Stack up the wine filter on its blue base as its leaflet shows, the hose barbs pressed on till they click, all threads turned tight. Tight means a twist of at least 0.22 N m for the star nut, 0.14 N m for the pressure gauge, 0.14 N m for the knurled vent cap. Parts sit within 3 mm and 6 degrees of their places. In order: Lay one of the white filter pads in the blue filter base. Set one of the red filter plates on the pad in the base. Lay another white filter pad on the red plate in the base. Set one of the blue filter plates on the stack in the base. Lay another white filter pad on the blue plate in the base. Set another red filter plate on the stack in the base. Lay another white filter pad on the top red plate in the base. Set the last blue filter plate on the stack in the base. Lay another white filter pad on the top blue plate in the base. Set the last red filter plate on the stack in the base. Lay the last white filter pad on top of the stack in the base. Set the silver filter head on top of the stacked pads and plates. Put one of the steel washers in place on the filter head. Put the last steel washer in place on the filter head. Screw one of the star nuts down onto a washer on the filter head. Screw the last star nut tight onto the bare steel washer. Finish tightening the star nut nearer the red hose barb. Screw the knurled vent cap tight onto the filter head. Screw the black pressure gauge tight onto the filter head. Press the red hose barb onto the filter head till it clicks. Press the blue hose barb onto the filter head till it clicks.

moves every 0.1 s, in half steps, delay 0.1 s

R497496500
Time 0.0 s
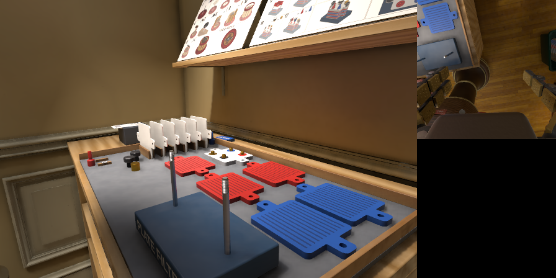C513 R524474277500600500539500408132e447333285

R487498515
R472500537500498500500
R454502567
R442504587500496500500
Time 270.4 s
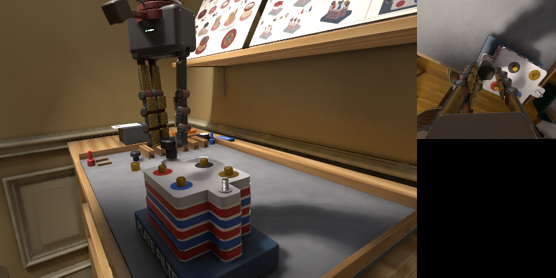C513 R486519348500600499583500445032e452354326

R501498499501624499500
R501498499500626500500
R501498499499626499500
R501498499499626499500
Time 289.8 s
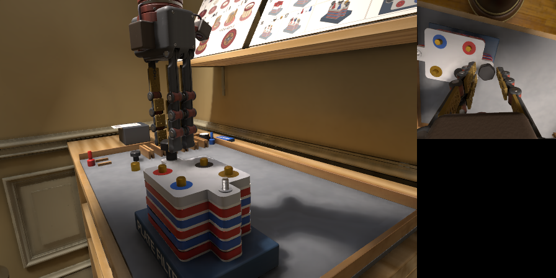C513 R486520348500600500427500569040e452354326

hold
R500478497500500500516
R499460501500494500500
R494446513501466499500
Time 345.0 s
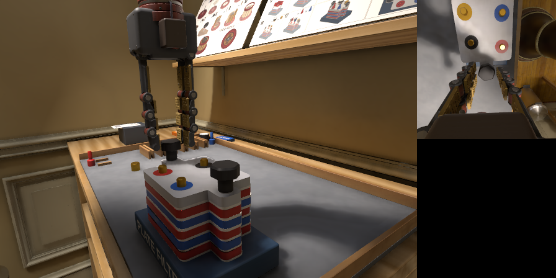C513 R486520348500600500414500448040e452354326

R497460500500496500500
R486454525501476499500
R469466550500456500500
R456480576500442500500
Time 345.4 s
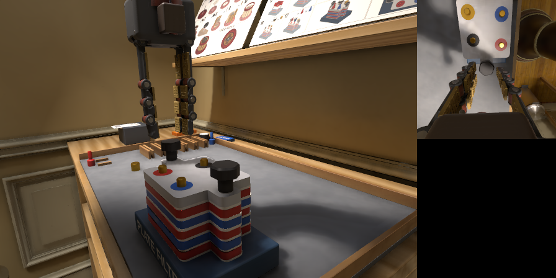C513 R484513351500600500420500440044e446349326

R449494591500438500500
R446508597501440501500
R448518595501446501500
R449526591501450501500
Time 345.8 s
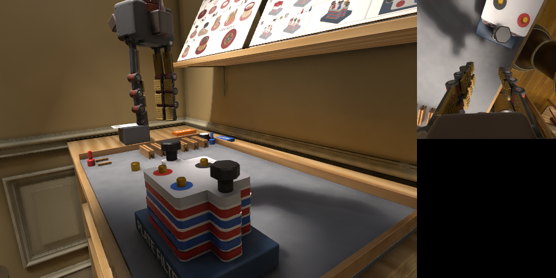C513 R475513368500600499448500415048e441350334

R447532590501452501500
R447538590503452503500
R449542588503454503500
R450546587503454500500
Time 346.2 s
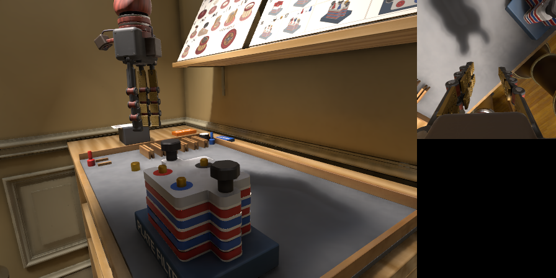C513 R465520387500600499480499402048e437358348

R451550585503454500500
R453556584503452500500
R455558581503450503500
R458560575503448503500
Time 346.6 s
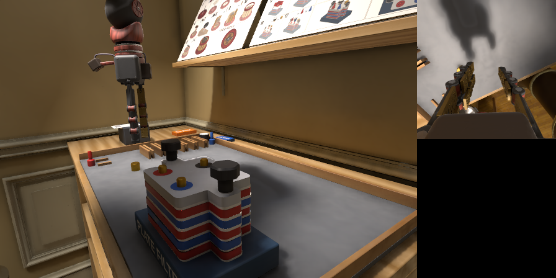C513 R456530406500600499514499401048e433368362

R463556566503450500500
R469544550503458500500
R479530532503468500500
R490514515503482500500
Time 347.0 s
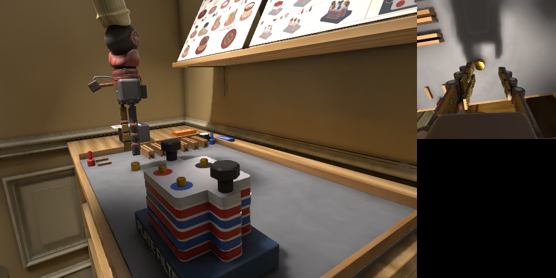C513 R448542420500600499546499411048e429381373

R497504503
hold
hold
R500508497501502501500
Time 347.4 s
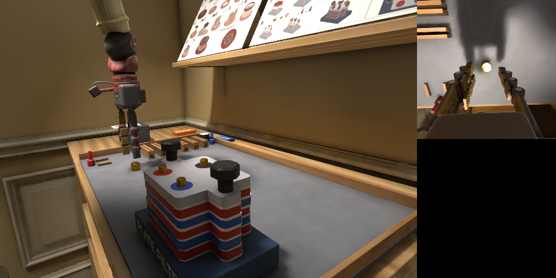C513 R447544422500600500553500415048e428383374

R500518497
R501524496
R501522499
R498520496
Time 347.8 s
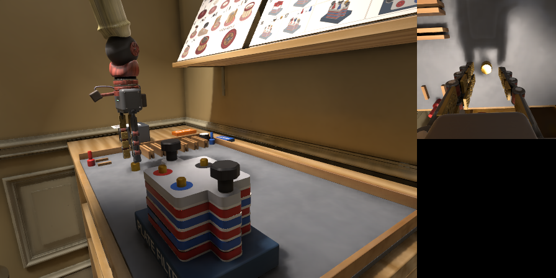C513 R447548422500600500553500415048e429386376

R498514496
R498506496
R500500497
hold
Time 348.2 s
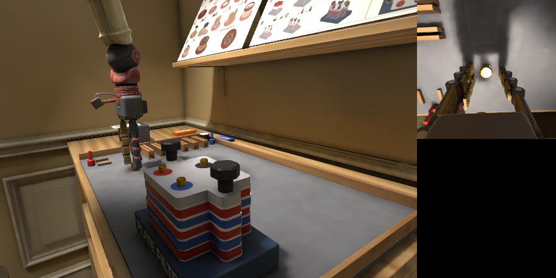C513 R447552422500600500553500415048e430389377

R499496499500500500470
R499496499
hold
hold
hold
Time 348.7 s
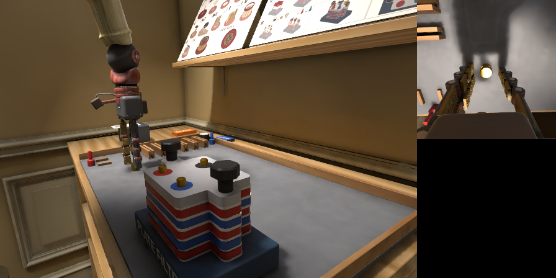C513 R447552422500600500553500415047e430389377

hold
hold
hold
hold
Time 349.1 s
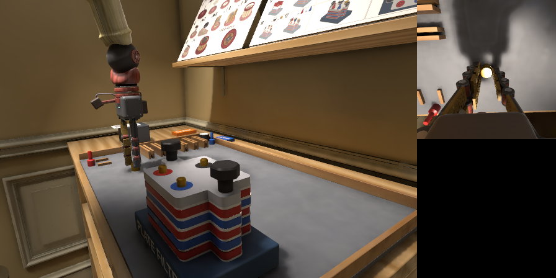C513 R447552422500600500553500415024e430389377

hold
hold
hold
R500482497
R501464496500498500500
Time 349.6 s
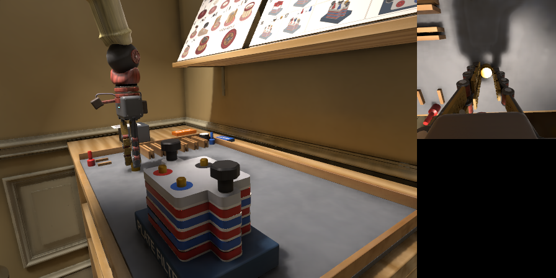C513 R447551422500600500553500415023e430388376

R508434485500482500500
R518412468500466500500
R532402451500458500500
R541410435500456500500
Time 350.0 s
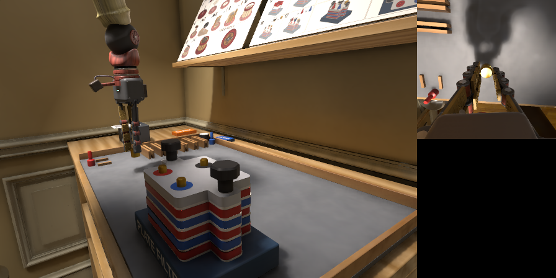C513 R451536417500600501568501427023e430375368

R548422425499458501500
R553432419497460500500
R557440414497464500500
R558448410499466499500
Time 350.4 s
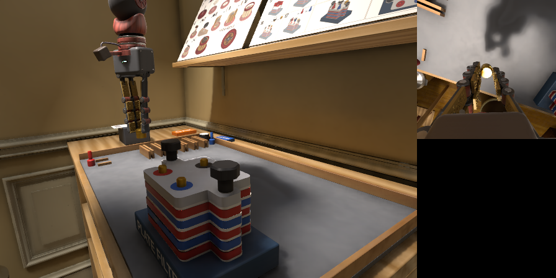C513 R460523403499600501584501446023e433364358

R558454407499466499500
R559460403497468500500
R562464403497468500500
R564468404499468499500
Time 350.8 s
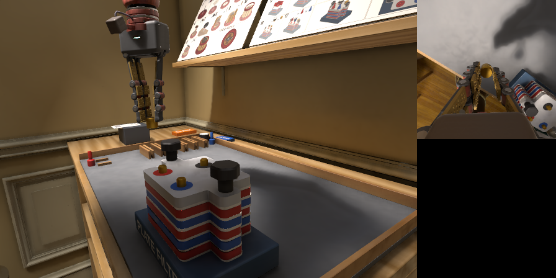C513 R472514384499600501594501467023e438355344

R565472403499468499500
R563478401499468499500
R563482401499468499500
R565486400499466499500
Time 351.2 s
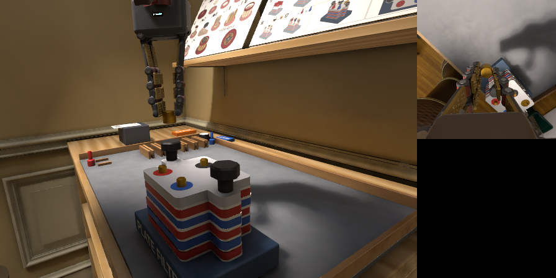C513 R486509362499600501600501493023e445349329

R566492401499464499500
R566496401499462499500
R565504403499458499500
R562512406499454499500
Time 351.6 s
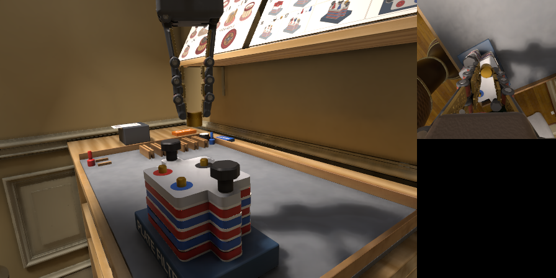C513 R498508345499600501599501516023e450349320

R549526423499452499500
R535534443499454499500
R521534465499464499500
R510528480499476499500
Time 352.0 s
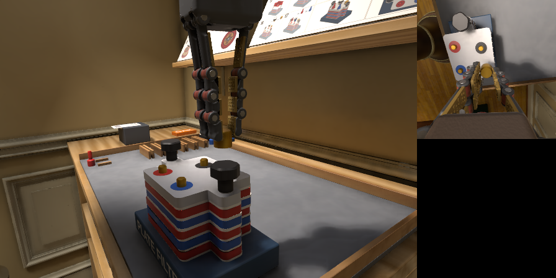C513 R507514330499600500589501547023e458353313

R502516491
R498506496
hold
hold
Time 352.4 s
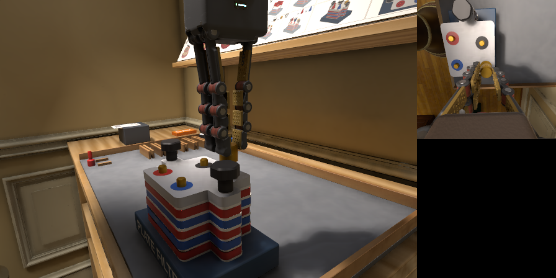C513 R508517329499600499585501553023e462356313

R500500497
R498504496501500499500
R500508494
R498506496
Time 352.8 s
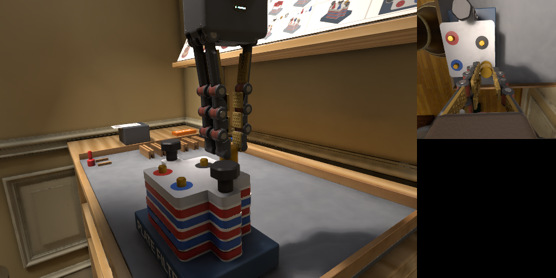C513 R508518329500600500585500553023e462356313

R500506497
R499506499
R497506497
R497504497
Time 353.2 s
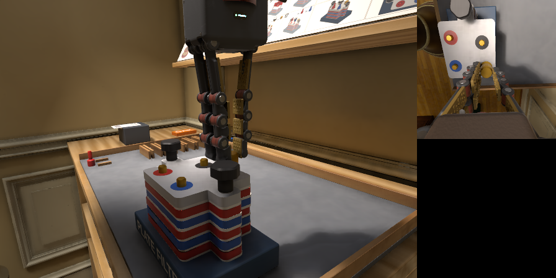C513 R508521329500600500585500553023e463358313

R499504499
R499504499
R499496499
hold
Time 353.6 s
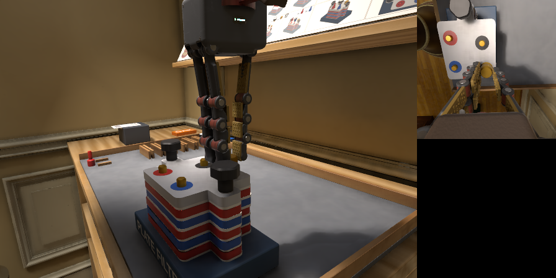C513 R508521329500600500585500553023e464358313

hold
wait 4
R500498497
R500498497500510500500
R500498497500550500500
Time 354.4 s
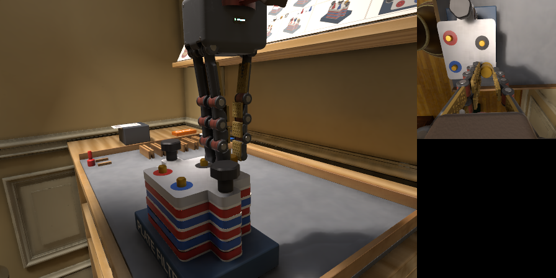C513 R508521329500600500585500552023e464358313

R500498497500590500500
R500498497500612500500
R500498497500616500500
R500498497500618500500
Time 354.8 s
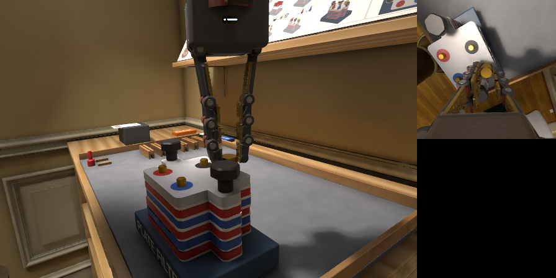C513 R508521329500600500600500503023e464358313

R500498497500618500500
R500498497500616500500
R500498497500616500500
R500498497500616500500
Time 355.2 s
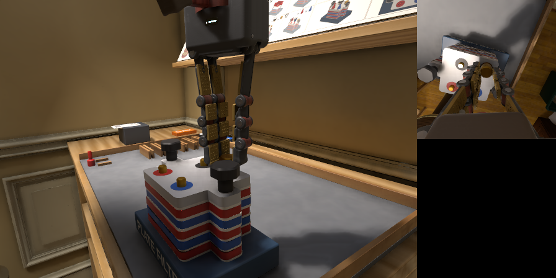C513 R508521329500600500570500428023e464358313

R500498497499616499500
R500498497499616499500
R500498497500616500500
R500498497500618500500
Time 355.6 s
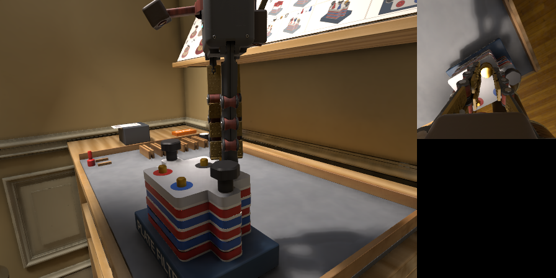C513 R508521329500600500495500400023e464358313

R500498497500618500500
R500498497499616499500
R500498497499616499500
R500498497499616499500
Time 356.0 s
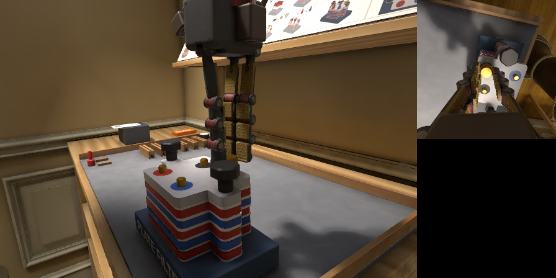C513 R508521329500600500423500436023e464358313

R500498497500616500500
R500498497500616500500
R500498497499616499500
R500498497499618499500
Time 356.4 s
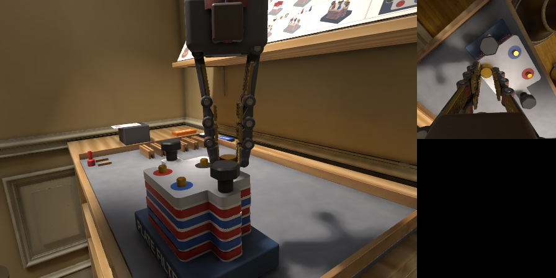C513 R508521329500600500403500523023e464358313

R500498497499606499500
R500498497500566500500
R500498497500526500500
hold
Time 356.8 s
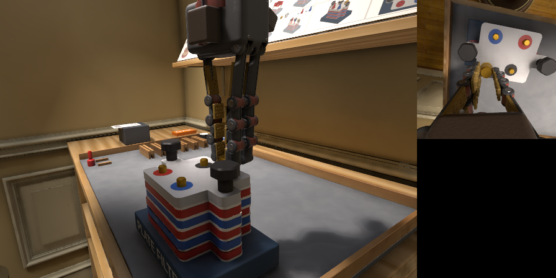C513 R508521329500600500432500573023e464358313

hold
R498498496500498500510
R498498496499498499507
hold
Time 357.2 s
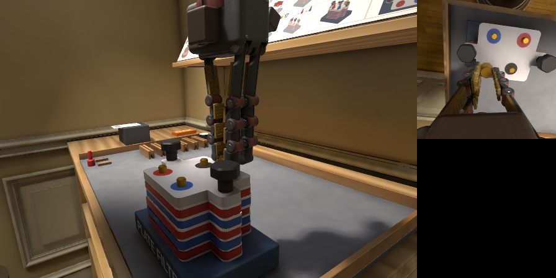C513 R508521329500600500433500574023e464358313

R498498496500500500500
hold
R500498497
R499498499501490499500
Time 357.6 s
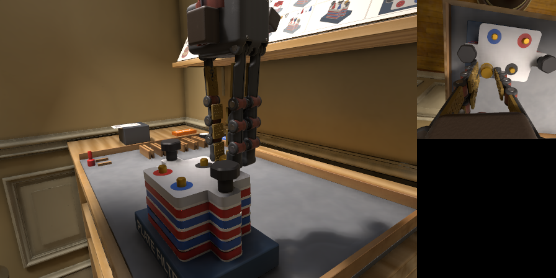C513 R508522329500600500433500575030e464358313

R499496499501450499500
R497496497500408500500
R499496499500388500500
R499498499500384500500
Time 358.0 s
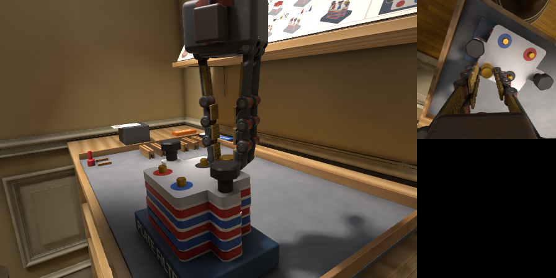C513 R508522329500600500405500531030e464358313

R500498497500384500500
R498496496500384500500
R497496497501384501500
R497496497501384501500
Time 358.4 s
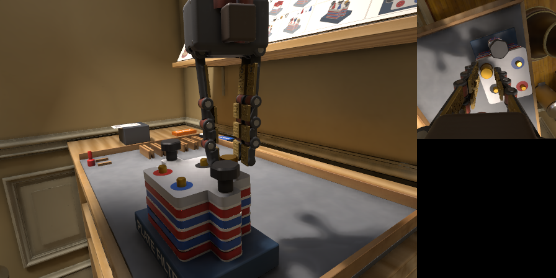C513 R508521329500600500413500451030e464358313

R500498497500384500500
R500498497501382499500
R499498499500382500500
R497496497500384500500
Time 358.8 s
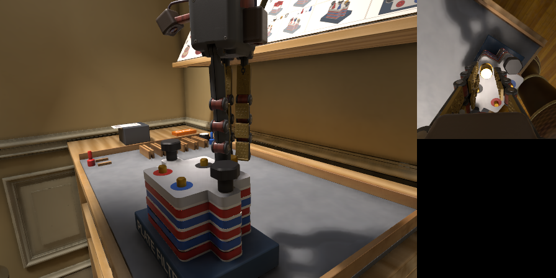C513 R508522329500600500467500405030e464358313

R500496497500384500500
R500496497501384501500
R500498497501384501500
R500498497500384500500
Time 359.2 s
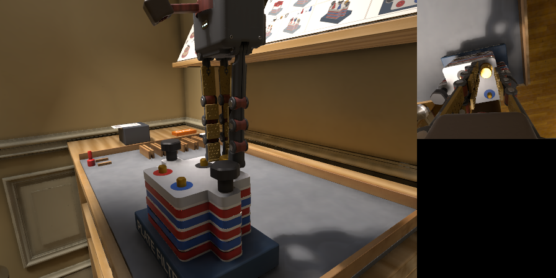C513 R508521329499600500547500412030e464358313

R499498499500382500500
R499496499500382500500
R499496499501384499500
R499496499501384499500
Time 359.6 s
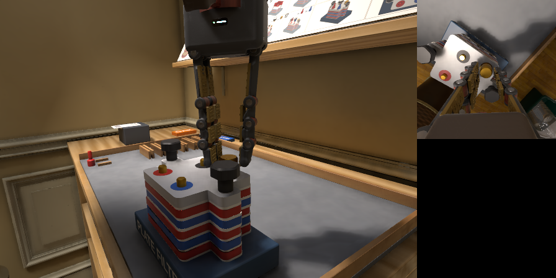C513 R508522329500600500597500475030e464359313

R499498499500384500500
R499498499500394500486
R500498497500434500500
R500496497500474500500
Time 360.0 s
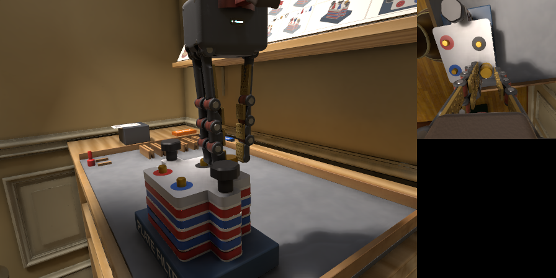C513 R508522329500600500586500551030e464359313

hold
hold
hold
hold
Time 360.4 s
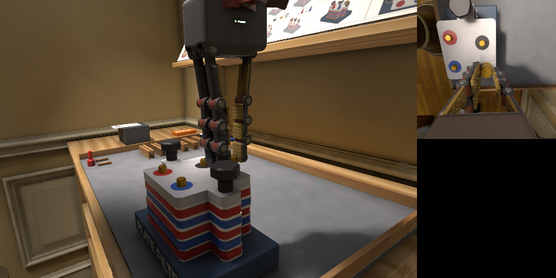C513 R508522329500600499585500553023e464359313

hold
R499496499500512500504
R499496499500550500500
R499496499500590500500
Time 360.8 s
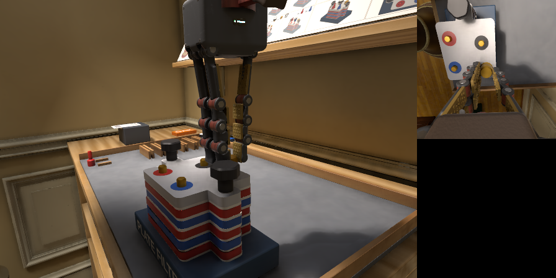C513 R508522329500600499588500548023e464359313

R499496499500612500500
R499496499500616500500
R499496499500618500500
R499496499500618500500
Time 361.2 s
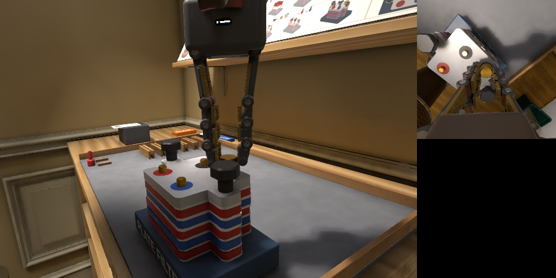C513 R508522328500600500596500473023e464359313

R500496497500618500500
R500496497499616499500
R501496499499616499500
R501496499500616497500
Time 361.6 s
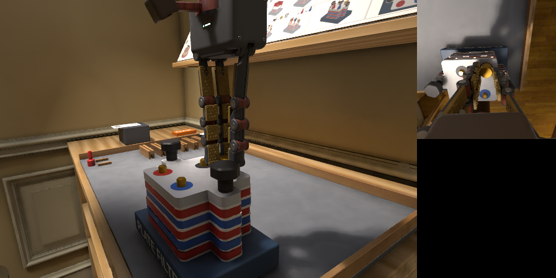C513 R507522329499600500535500406023e464359313

R501496499500616497500
R500496497499616499500
R500496497500616500500
R501496496500618500500
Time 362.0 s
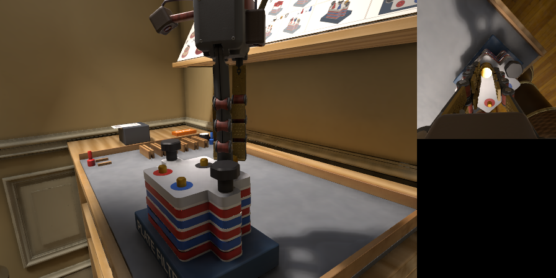C513 R507522329499600500465500406023e464359313

R501496496499618499500
R501496496499616499500
R501496496499616499500
R501496496500616500500
